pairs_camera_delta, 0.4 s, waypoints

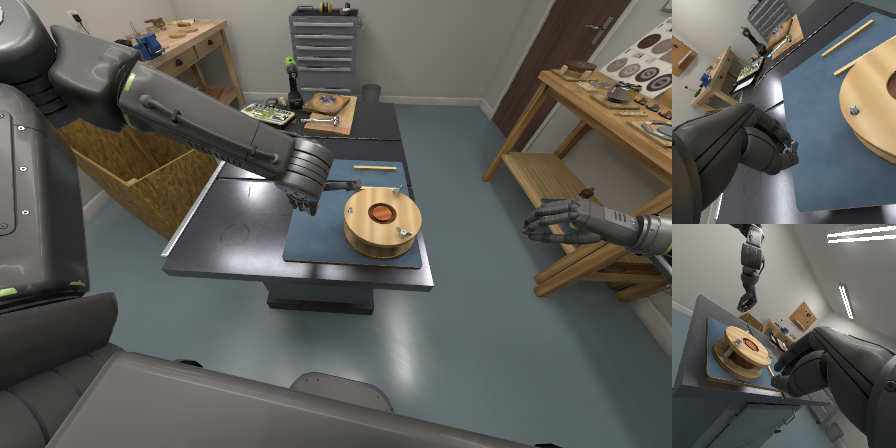R 367 16 418, -47 26 84, -66 -74 -14, 5, tips 13 31 104, 17 48 105, 3 49 105, -11 49 103, -23 51 92. L -56 -37 511, 0 63 77, 24 75 -62, 6, tips 13 -28 105, 18 -45 105, 4 -48 105, -10 -43 102, -23 -44 92. Base. Camera 516, 0 -63 -78

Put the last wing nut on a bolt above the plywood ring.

R: position x=+1 y=+0 z=+0 rotation rx=+0.1 ry=-0.1 rz=+0.0 grip=+1 thumb thumb_x=+0 thumb_y=-1 thumb_z=+0 index index_x=+0 index_y=+0 index_z=+0 middle middle_x=+0 middle_y=+0 middle_z=+0 ring ring_x=+0 ring_y=+0 ring_z=+0 little little_x=+0 little_y=+0 little_z=+0 | L: position x=+76 y=-28 z=+16 rotation rx=+0.7 ry=-23.0 rz=-27.9 grip=-6 thumb thumb_x=-1 thumb_y=-12 thumb_z=-4 index index_x=-1 index_y=+6 index_z=-2 middle middle_x=+0 middle_y=+5 middle_z=-2 ring ring_x=+0 ring_y=+1 ring_z=-1 little little_x=+0 little_y=+0 little_z=+0 | base forward=+0 left=+0 turn_left=+0.0
